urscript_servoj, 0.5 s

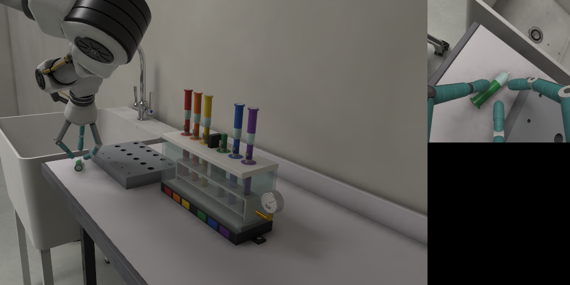R joints 62 59 -103 130 45 -45 92, 433 -82 45, 20 45 -87, 97 -20 12, 28, tips 0 -20 200, 18 11 199, -17 10 200. Torso joints 486. Base. Camera -128 -972 411, 77 56 -30, 60 -80 5
servoj([1.0807, 1.0383, -1.7916, 2.2724, 0.7893, -0.7771, 1.6111])
rq_move(215)
set_thumb([0.000, -0.020, 0.200])
set_index([0.018, 0.011, 0.199])
set_middle([-0.017, 0.010, 0.200])
set_torso([0.486])
set_base([0.000, 0.000, 0.0000])

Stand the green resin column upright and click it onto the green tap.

servoj([0.9114, 1.1693, -1.7857, 2.2092, 0.5539, -0.3444, 1.3888])
set_index([0.017, 0.010, 0.200])
set_base([0.000, 0.000, -0.0001])
